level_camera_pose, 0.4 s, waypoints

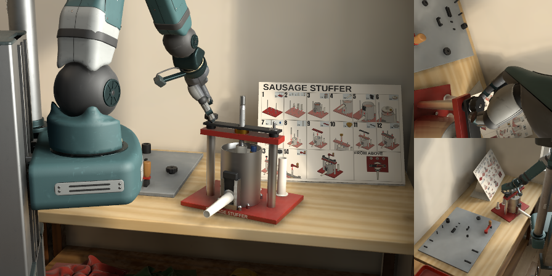R 12 310 1443, 43 90 2, -5 0 100, 16, tips 15 24 125, 15 67 126, 6 43 74. Base. Camera 1391, 0 25 97, 100 -1 0
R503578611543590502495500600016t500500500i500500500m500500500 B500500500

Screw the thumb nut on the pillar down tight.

R503578611531595498509499600000t503534487i505467485m500500495
